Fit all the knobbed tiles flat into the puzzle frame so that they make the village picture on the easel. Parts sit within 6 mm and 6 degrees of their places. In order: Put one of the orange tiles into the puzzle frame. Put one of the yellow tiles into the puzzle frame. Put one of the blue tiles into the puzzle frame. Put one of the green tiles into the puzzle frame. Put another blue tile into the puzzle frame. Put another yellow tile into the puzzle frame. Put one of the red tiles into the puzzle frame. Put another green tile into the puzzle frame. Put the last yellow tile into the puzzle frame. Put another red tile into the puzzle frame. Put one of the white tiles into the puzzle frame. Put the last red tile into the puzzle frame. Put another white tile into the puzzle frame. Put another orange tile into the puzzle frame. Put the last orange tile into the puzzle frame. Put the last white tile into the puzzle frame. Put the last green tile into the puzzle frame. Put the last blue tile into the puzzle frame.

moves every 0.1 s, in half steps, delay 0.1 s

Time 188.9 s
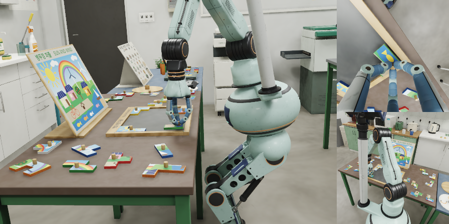C515 R508590557500600500526500403006t500489646i509505646m489506647e537466611

hold
hold
R502504501500500503500
R502508504501500506500
R502510504501500506500
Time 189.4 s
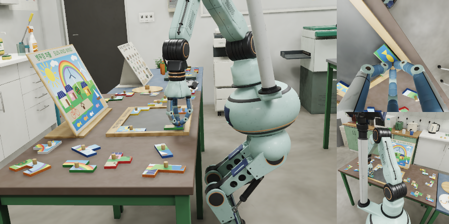C515 R508591557499600501526501404006t500489646i509505646m489506647e537466611

R502510501
R501510498
R504510495
hold
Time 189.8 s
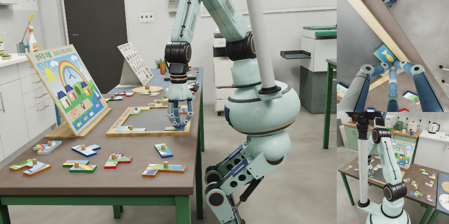C515 R509593557497600501526502403006t500489646i509505646m489506647e537467610

hold
R500502500
hold
Rt500508496i491495495m511493494
Rt500503499i497498499m504497498
Rt500499500i501501500m499500500
Rt500497500i503502500m497502500
Rt500495500i504503500m496502500
Rt500493500i506504500m495503500
